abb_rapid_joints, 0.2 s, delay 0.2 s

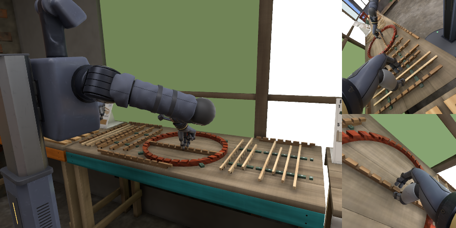R joints 64 46 -89 100 34 -52 64, 575 -170 812, 3 4 -100, 99 15 3, 18, tips 15 29 124, 24 63 125, 6 63 125, -9 40 61, -21 39 55. L joints 61 76 -69 88 121 -78 -86, 450 400 914, 0 0 -100, 0 100 0, 24, tips 15 -27 124, 23 -66 125, 6 -66 125, -10 -40 67, -21 -39 60. Torso joints 690. Base. Camera -395 -863 1269, 76 61 -23, 62 -79 -4
T_ROB_R: MoveAbsJ [63.7,46.0,-88.7,100.5,33.8,-52.3,64.2], vmax, fine, tool0;
T_ROB_R: g_MoveTo 18.3;
T_ROB_R: Set_thumb [14.9,29.3,124.1];
T_ROB_R: Set_index [23.7,62.6,125.5];
T_ROB_R: Set_middle [6.4,62.5,125.2];
T_ROB_R: Set_ring [-9.3,40.1,60.8];
T_ROB_R: Set_little [-20.9,38.7,55.0];
T_ROB_L: MoveAbsJ [61.1,76.1,-68.6,87.6,120.7,-77.8,-85.7], vmax, fine, tool0;
T_ROB_L: g_MoveTo 24.2;
T_ROB_L: Set_thumb [15.1,-27.0,124.0];
T_ROB_L: Set_index [23.3,-66.0,124.9];
T_ROB_L: Set_middle [6.0,-66.4,124.9];
T_ROB_L: Set_ring [-9.7,-40.0,66.5];
T_ROB_L: Set_little [-21.5,-38.7,59.6];
Set_torso [690.0];
Set_base [0.0,0.0,0.0];

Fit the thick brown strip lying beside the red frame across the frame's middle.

T_ROB_R: MoveAbsJ [66.1,47.8,-88.2,109.1,34.7,-59.3,67.0], vmax, fine, tool0;
T_ROB_R: g_MoveTo 23.7;
T_ROB_R: Set_thumb [14.9,28.1,124.1];
T_ROB_R: Set_index [23.7,66.3,125.5];
T_ROB_R: Set_middle [6.4,66.2,125.1];
T_ROB_R: Set_ring [-10.3,40.1,64.8];
T_ROB_R: Set_little [-21.0,38.6,58.1];
T_ROB_L: MoveAbsJ [60.9,76.1,-68.7,87.5,120.7,-77.7,-85.9], vmax, fine, tool0;
T_ROB_L: g_MoveTo 24.1;
T_ROB_L: Set_thumb [15.2,-26.8,124.0];
T_ROB_L: Set_index [23.3,-66.2,124.9];
T_ROB_L: Set_middle [6.0,-66.6,124.9];
T_ROB_L: Set_ring [-9.5,-40.4,66.4];
T_ROB_L: Set_little [-20.9,-39.3,59.2];
Set_torso [691.5];
